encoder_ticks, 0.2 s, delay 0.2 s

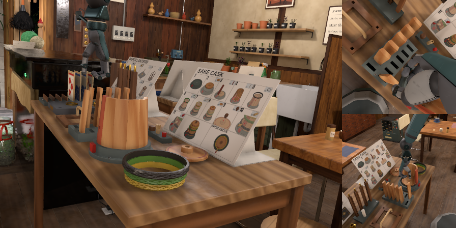R joints -48 49 104 27 28, 342 353 230, -57 -20 -80, 75 27 -60, 12, tips 18 53 119, 23 80 99, 3 82 104. Torso joints 890. Base. Camera 360 -691 323, 26 94 -20, 96 -25 9
1506,2609,3233,2352,2366,12,18,53,119,23,80,99,3,82,104,890,0,0,2048

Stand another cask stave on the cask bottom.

1503,2609,3236,2350,2395,13,19,53,119,23,80,99,3,82,104,890,0,0,2048
